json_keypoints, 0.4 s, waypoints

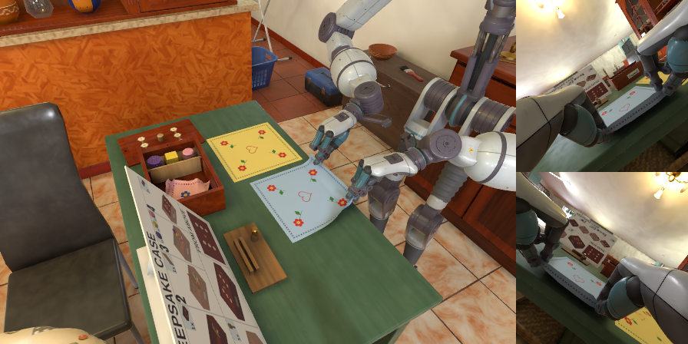R 436 -156 39, 49 -2 -87, 87 -4 49, 0, tips 22 49 154, 25 66 155, 9 53 85. L 468 16 40, 47 -15 -87, -83 27 -49, 0, tips 20 -46 155, 25 -65 155, 9 -56 78. Base. Camera 1061 368 695, -44 -60 -67, -81 59 0
{"right": {"points": [377.8, -154.0, 144.0, 427.3, -155.6, 34.2, 444.8, -156.4, 43.9], "thumb": [21.5, 48.9, 153.8], "index": [25.4, 65.9, 155.5], "middle": [8.5, 53.4, 85.1]}, "left": {"points": [412.3, 34.3, 144.2, 459.9, 18.6, 34.7, 476.5, 13.2, 44.5], "thumb": [20.3, -46.1, 155.2], "index": [25.0, -64.7, 155.0], "middle": [8.8, -55.8, 78.5]}, "base": [0.0, 0.0, 0.000]}

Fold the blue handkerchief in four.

{"right": {"points": [435.2, -161.9, 229.4, 475.1, -164.1, 115.8, 493.3, -164.9, 124.0], "thumb": [22.4, 61.7, 149.6], "index": [26.9, 55.6, 152.1], "middle": [8.5, 54.6, 79.9]}, "left": {"points": [469.3, 24.0, 228.2, 506.7, 10.6, 114.5, 524.5, 4.6, 122.9], "thumb": [21.9, -63.9, 149.8], "index": [26.6, -53.4, 150.8], "middle": [8.8, -56.1, 78.6]}, "base": [0.0, 0.1, 0.000]}
